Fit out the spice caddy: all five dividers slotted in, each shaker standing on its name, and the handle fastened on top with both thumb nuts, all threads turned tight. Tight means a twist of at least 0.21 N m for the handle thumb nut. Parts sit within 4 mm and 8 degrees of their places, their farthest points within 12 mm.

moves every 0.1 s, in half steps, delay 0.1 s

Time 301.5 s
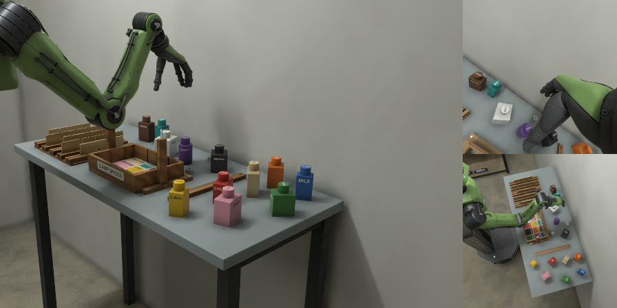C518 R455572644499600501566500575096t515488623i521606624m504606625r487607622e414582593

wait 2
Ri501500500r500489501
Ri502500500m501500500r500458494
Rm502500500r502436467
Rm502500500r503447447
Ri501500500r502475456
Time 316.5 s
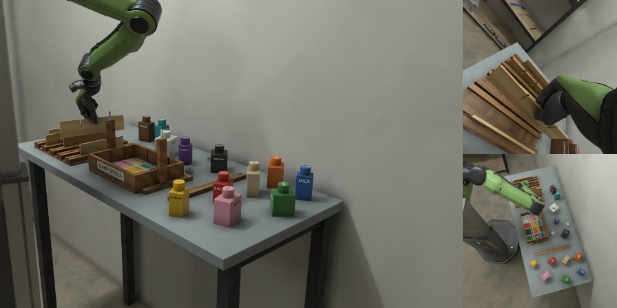C518 R387607662529595514433509574000t515539623i523553625m506554625r490542556e441515606

R517478535504536500500
R518482536507536500500
R519484534509536501500
R519486534509538501500
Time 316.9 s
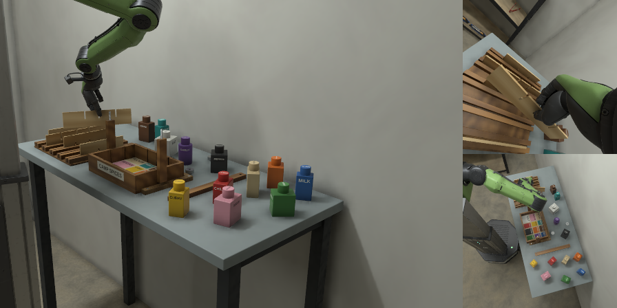C518 R391602669532594509453507588000t515539623i523553625m506554625r490542556e440514610

R520488533509536501500
R520488533511536502500
R520488533511536502500
R520488530511536502500
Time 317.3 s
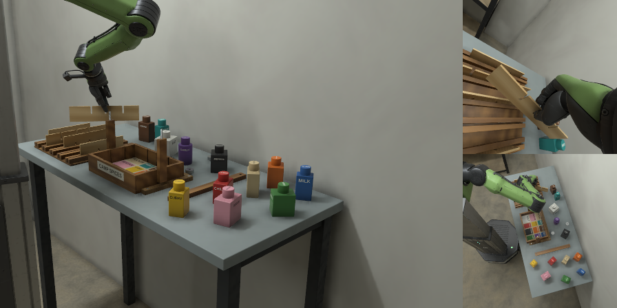C518 R395599675533594507477501597000t515539623i523553625m506554625r490542556e439518610

R519488527508532502500
R516490523508526502500
R513492517506520501500
R510494511504514500500
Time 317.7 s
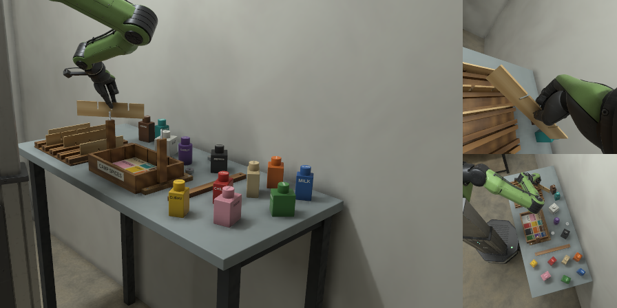C518 R399597681533594505500495600000t515539623i523553625m506554625r490542556e436524610

R506494506503508499500
Rt501512496m500493496r500501499
hold
hold
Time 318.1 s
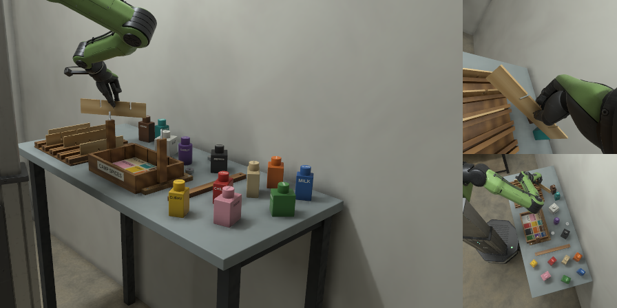C518 R400596682533594504507493599000t515539624i523553625m506554625r490543556e436525610

R500500500 B496500500
B486500498
B471500496
B456500493
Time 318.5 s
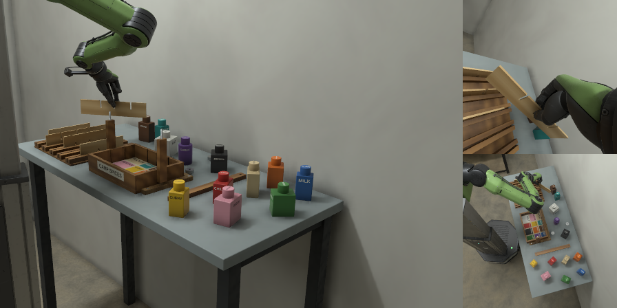C518 R401597681533594504507493600000t515539624i523553625m507553625r490543555e437525608

B445500491
B439501490
B439501490
B443501491
